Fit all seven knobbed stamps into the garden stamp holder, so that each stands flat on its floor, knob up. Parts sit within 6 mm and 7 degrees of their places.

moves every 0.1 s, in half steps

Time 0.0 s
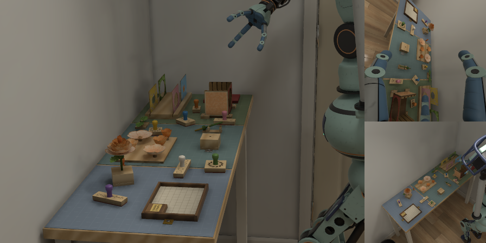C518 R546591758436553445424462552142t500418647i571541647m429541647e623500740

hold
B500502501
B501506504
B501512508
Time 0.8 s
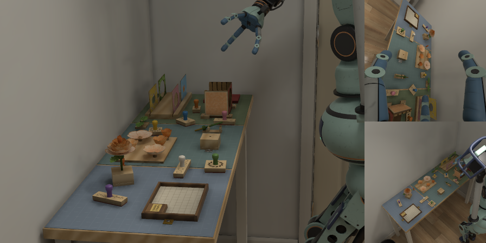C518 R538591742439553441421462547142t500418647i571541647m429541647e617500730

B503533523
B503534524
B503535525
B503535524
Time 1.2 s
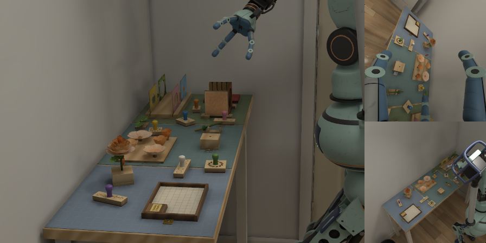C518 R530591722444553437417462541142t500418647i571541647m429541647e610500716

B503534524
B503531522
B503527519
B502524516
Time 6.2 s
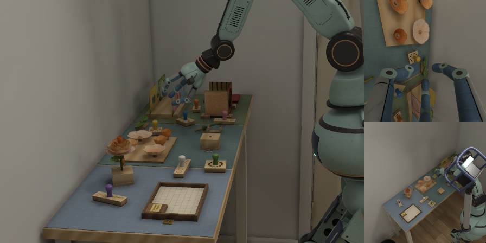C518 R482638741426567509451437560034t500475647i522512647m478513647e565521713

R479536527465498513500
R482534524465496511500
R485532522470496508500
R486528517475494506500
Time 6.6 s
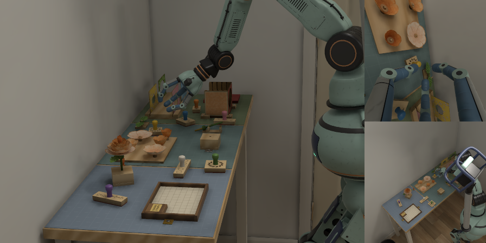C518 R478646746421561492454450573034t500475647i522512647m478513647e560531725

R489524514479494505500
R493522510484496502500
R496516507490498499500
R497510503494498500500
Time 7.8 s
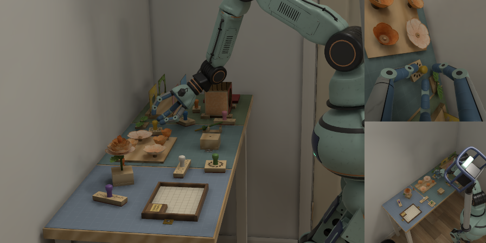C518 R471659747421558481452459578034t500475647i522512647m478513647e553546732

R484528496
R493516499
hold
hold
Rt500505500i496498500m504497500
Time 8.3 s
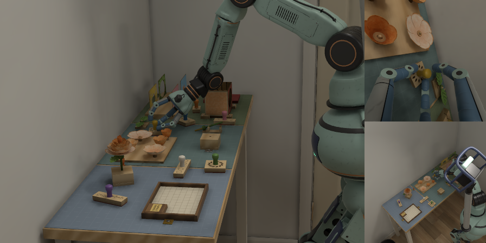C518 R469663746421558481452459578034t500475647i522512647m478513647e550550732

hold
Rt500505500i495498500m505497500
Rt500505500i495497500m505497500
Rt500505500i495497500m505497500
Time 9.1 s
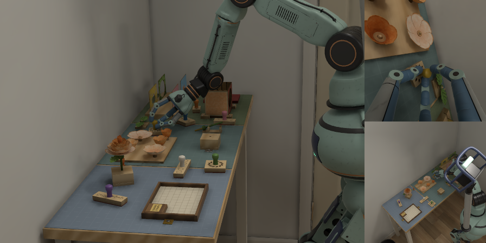C518 R469663746421558481452459578017t500485647i517510647m487508648e550550732

R500500500t500513493i479488489m517490489
hold
Ri482490490
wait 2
R500484500
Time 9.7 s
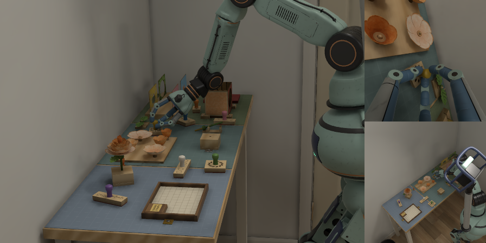C518 R469662746421558481452459578015t500486646i515508646m487507646e550550732

R500464500
R500442500
R501432493
R505436460500502500500
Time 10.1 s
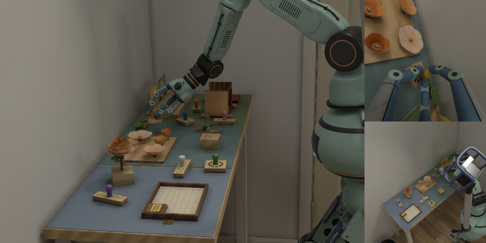C518 R469650745420558482452459578015t500486646i515509646m487507646e554541729

R508450422
R509468401500502500500
R511482397501504499500
R512490398m518492490
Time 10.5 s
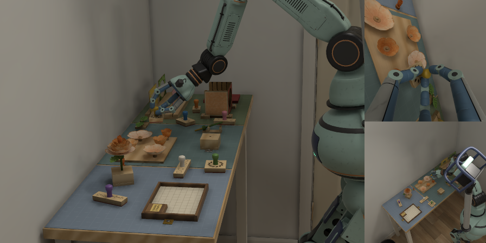C518 R471643724420558484454459579015t500486646i515509646m487507646e556530717

R513492394500502500500
R512496395500502500500
R512500392500502500500
R512502395500502500500
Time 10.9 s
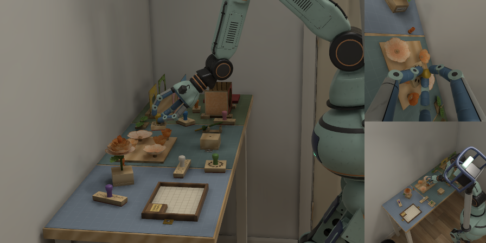C518 R474643700420558486456459580015t500486646i515509646m487507646e556526703

R514502396500502500500
R512502395500504500500
R511504397
R511506397500502500500
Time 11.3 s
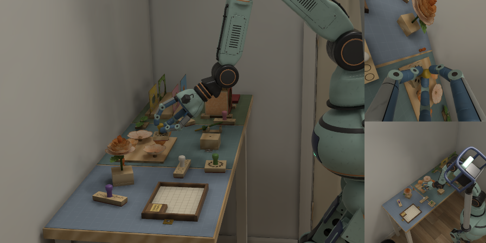C518 R477644677420558488458459581015t500486646i515509646m487507646e555525689

R511506397500502500500
R512506395500504500500
R513506394
R512508395501502501500
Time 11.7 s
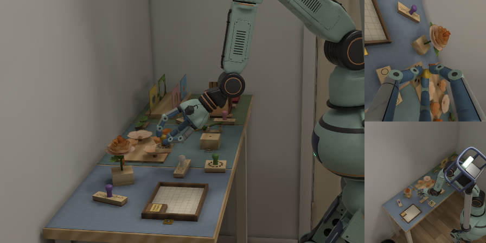C518 R479645654419558490460458582015t500486646i515509646m487507646e555526674

R512508395501502501500
R511510397500504500500
R511510397
R511510397500502500500
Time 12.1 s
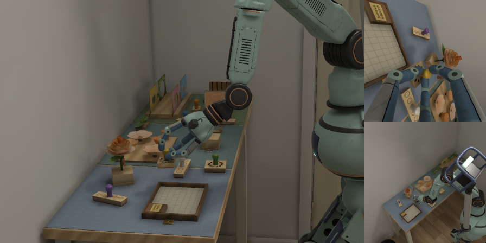C518 R482647631419558492462458582015t500486646i515509646m487507646e556529659

R512512395500502500500
R512512395500504500500
R512512395
R511512402500502500500
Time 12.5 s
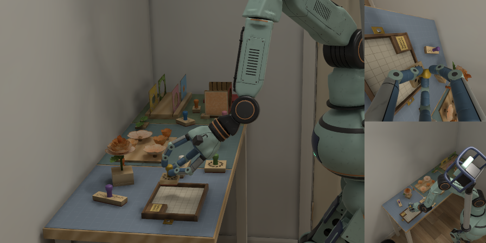C518 R485650608419558494464458583015t500486646i515509646m487507646e559535644

R511514411
R508512425500502500500
R506510439
R505510457
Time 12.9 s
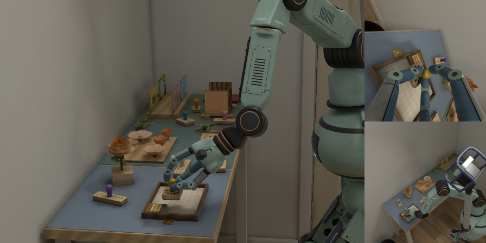C518 R486653593419559496465458584015t500486646i515509646m487507646e562541634

R504510470499500501500t500513493i483490491m518493490
hold
R500502497
hold
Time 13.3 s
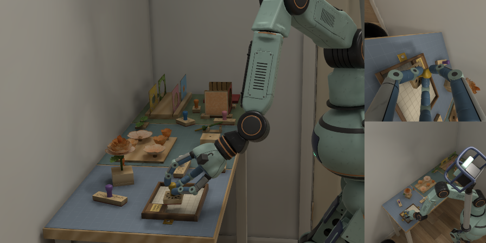C518 R487654590419558496466458584015t500487646i516509647m488508646e563543631

hold
R500500500i481490490
R501500499500502500500
R506506494497506506500
R510512490493510510500
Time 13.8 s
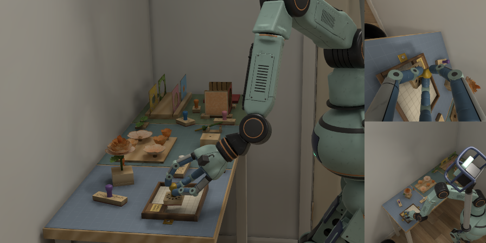C518 R487655589417556497469458586015t500487646i516509647m488508646e563545630

R508514491495508509500
R503514497
R500514500
R499516501
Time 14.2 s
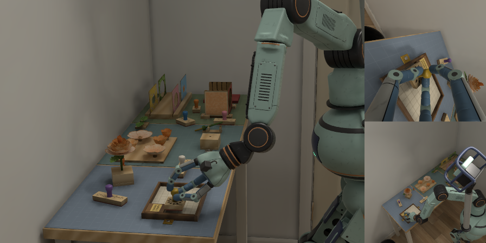C518 R488658588416553498473459587015t500487646i516509647m488508646e563548627

R499516499
R497514497
R496510499
R496508499
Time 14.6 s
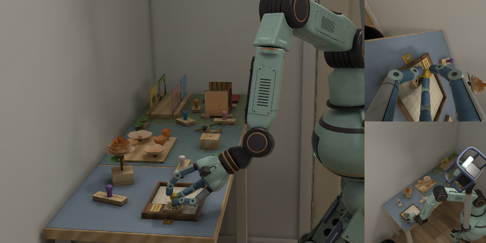C518 R487660588416553499473459587015t500487646i516509647m488508646e562551626

R499506499
R500504500t501511494m517491489
R500502500
Rt501511494i480491489m517491490
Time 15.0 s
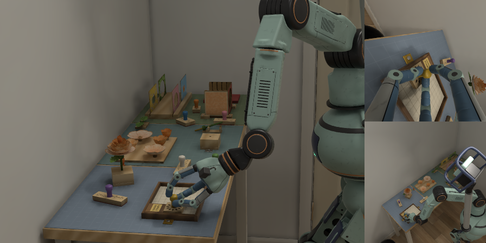C518 R487661588415553499473459587015t500487645i516509647m488508646e562552626

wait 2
Rt500506497i490495495m509495495
Rt500499500i500499500m501500500
Rt500498500i502501500m498501500
Rt500496500i503502500m497502500
Rt500491500i506504499m492504499
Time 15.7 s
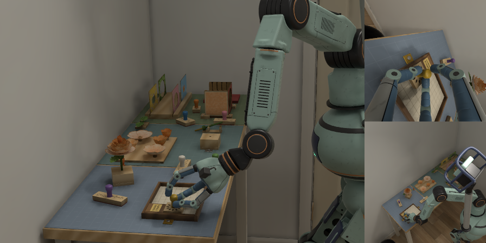C518 R487661588416553498473459587022t500483646i518511647m485510646e562552626

Rm492504500
Rt500494501i503502500
Rm498501501
R500492500i499499500
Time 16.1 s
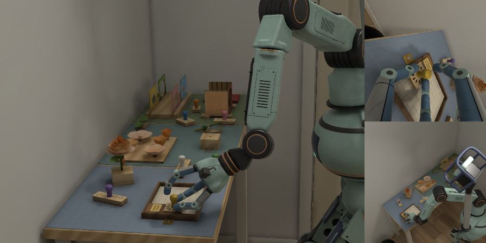C518 R487661588416554498473459587035t500475647i523513647m478513647e562552626

R500474500m500499500
R497456500
R494442503500502500500
R471446510503510500500
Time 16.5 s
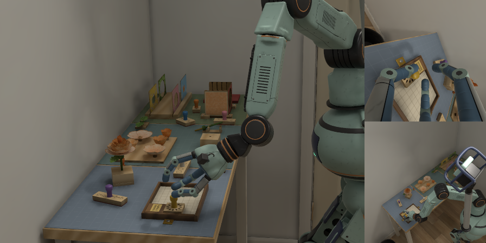C518 R486651588415553500474459587034t500475647i522512647m478512647e564545628

R434472523507524498500
R407494530508532497500
R402504533506532497500
R403506534501530496500
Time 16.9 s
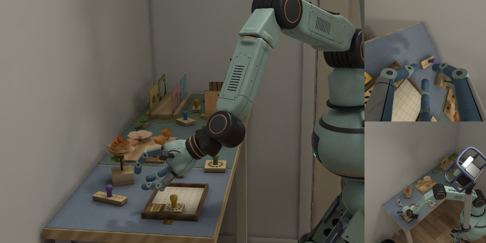C518 R466649596419555521493455589034t500475647i522512647m478512647e558552630

R412508531497528494500
R421512527496522493500
R437514522494516494500
R451512519494512497500
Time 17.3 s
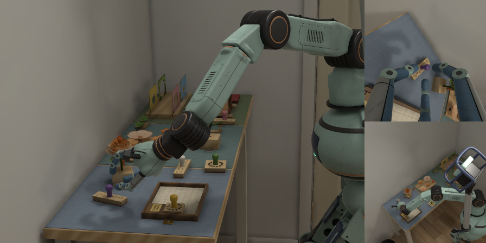C518 R451652602427560531505459591034t500475647i522512647m478512647e550565631

R466512512496508499500
R482512507496504499500
R493506502
R499500501500500500500
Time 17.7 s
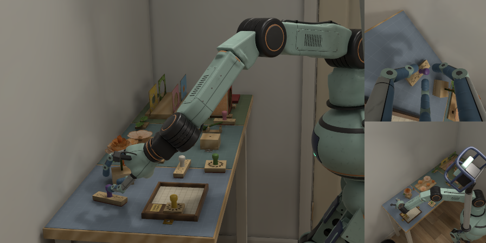C518 R447654603428561532507460592034t500475647i522512647m478512647e548570632

hold
hold
R496500510
R489502523
R484508531
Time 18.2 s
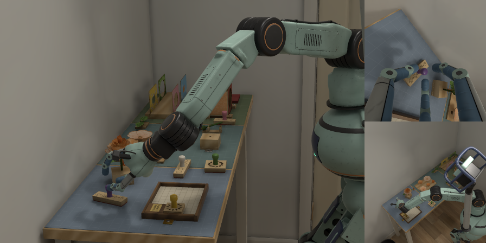C518 R446654606428561532507460591034t500475647i522512647m478512647e547569633

R484518534500498500500
R491530521
R496536507
R500532500
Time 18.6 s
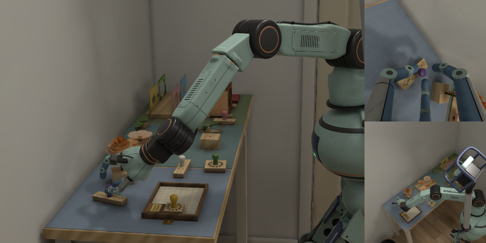C518 R444660610428561532506460592034t500475647i522512647m478512647e545572635

R500522500
R500512500
hold
hold
Rt500505500i495497500m504498500
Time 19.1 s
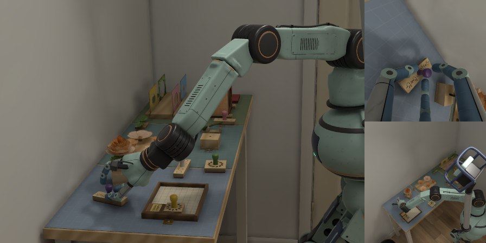C518 R444663610428561532506460592034t500475647i522512647m478512647e545574635

hold
Rt500505500i495497500m505498500
Rt500505500i495497500m505497500
Rt500505500i499500500m504497500
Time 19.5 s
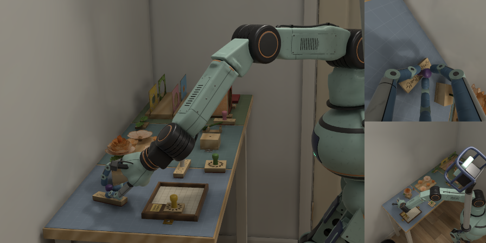C518 R444662610428561532506460592022t500482647i517510647m483510647e545574635

Rt500505500i500500499m505497500
Rt500505500m505497500
Rt500501500m503499500
Rt500506497i488493495m509495495
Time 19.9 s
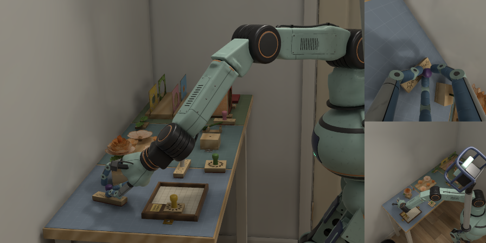C518 R444663610428561532506460592018t500486647i518511647m487508648e545574635

Rt500512493i481489490m516491489
Rt500513493i480489490m517490489
Rt500513493
Ri481490490
Rt500513493i481489489m517491489
Ri480489489
Rt500514492i480489488m518490488
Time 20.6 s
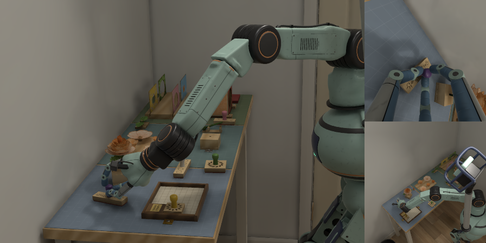C518 R444663610428561532506460591014t500487646i516509646m488507646e545574635

R503492500500496500500i479489488m519490488
R507484501500490500500t500515492i479488488
R513482501500482500500m520490487
R517484502500476500500i478488487
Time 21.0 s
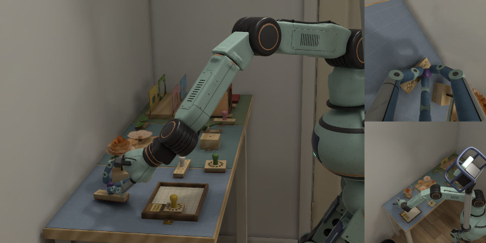C518 R445660610425561526500460592014t500487646i516509646m488507646e545568637

R518486504500470500500t500515491m520489486
R521488504500468500500t500516491i477487486m521489486
R524488504500466500500
R523490502500464500500t500517490i475486484m523488484
